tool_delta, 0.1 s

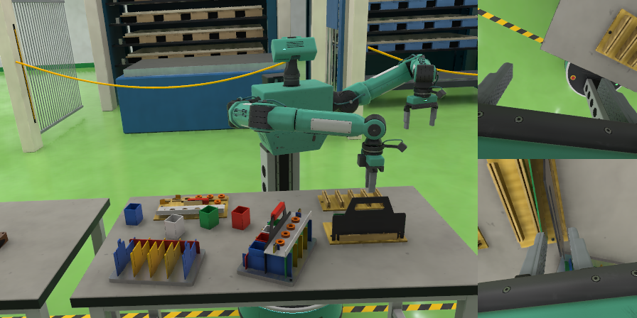R 413 599 1310, -1 100 0, -2 0 -100, 28. L 722 504 1695, 0 100 0, -97 0 -25, 110. Base. Camera 815, -2 34 94, 100 5 0

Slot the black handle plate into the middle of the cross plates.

R502497522500501500500 L500500500500500500500 B500500500
